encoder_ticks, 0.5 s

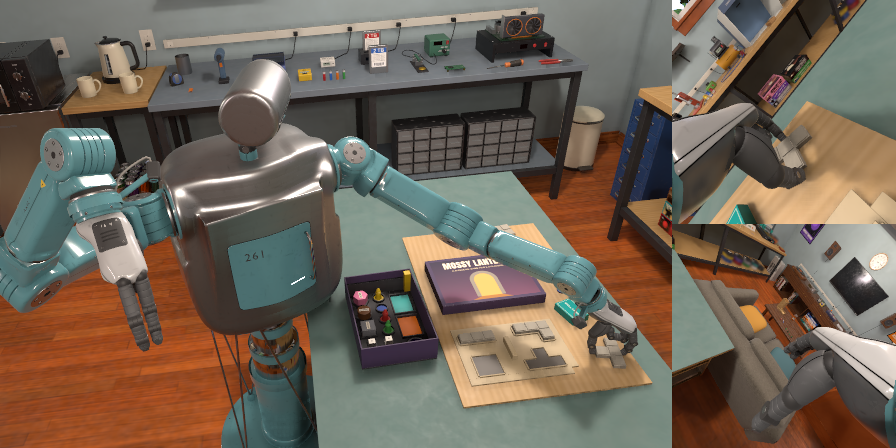R joints 114 45 -50 92 76 -115 38, 489 -287 474, 0 0 -100, 100 0 0, 96, tips 15 -12 123, 21 106 124, 4 106 125. L joints 55 39 -16 44 13 -64 44, 592 605 20, 0 0 -100, -56 -83 0, 31, tips 15 -14 124, 15 -78 125, 6 -44 66. Torso joints 308. Base. Camera 1099 -266 958, -76 34 -56, 44 89 -6
3346,2564,1476,3094,2908,742,2486,96,15,-12,123,21,106,124,4,106,125,2677,2493,1864,2545,2197,1323,2546,31,15,-14,124,15,-78,125,6,-44,66,308,0,0,2048

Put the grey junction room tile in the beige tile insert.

3346,2564,1477,3095,2908,741,2486,96,15,-12,123,21,106,124,4,106,125,2680,2511,1872,2607,2204,1262,2540,16,16,-28,122,16,-65,123,6,-45,62,308,0,0,2048
